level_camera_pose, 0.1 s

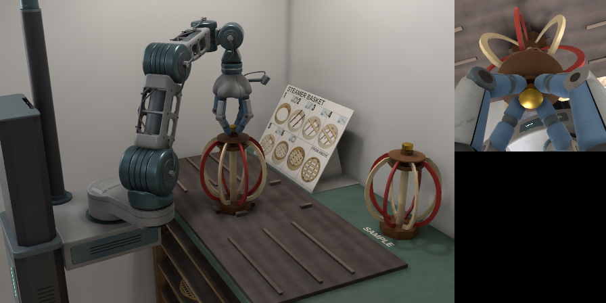R 8 479 1511, 0 100 0, -59 0 -81, 22, tips 0 -20 157, 21 0 157, 0 21 157, -20 0 157. Base. Camera 753, -1 35 94, 100 2 0
R502620628500600500441500419022t500500500i500500500m500500500r500500500 B500500500

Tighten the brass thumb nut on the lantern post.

R502620628500600500413500451008t500506497i488500494m500488494r512500494
